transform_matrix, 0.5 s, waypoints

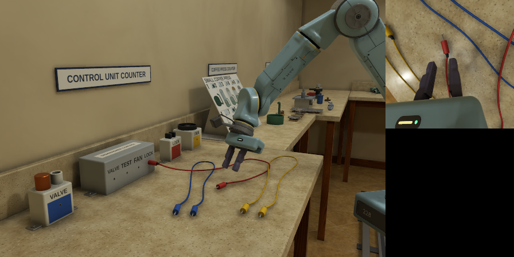R 589 -119 57, 47 27 -84, 50 -86 0, 25. Camera 867 686 336, -21 -95 -21, -98 22 0
matrix: 0.724 0.502 0.473 0.589 0.421 -0.865 0.272 -0.119 0.546 0.002 -0.838 0.057; gripper: 0.025

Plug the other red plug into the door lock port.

matrix: 0.695 0.547 0.467 0.614 0.460 -0.837 0.296 -0.104 0.552 0.009 -0.834 0.015
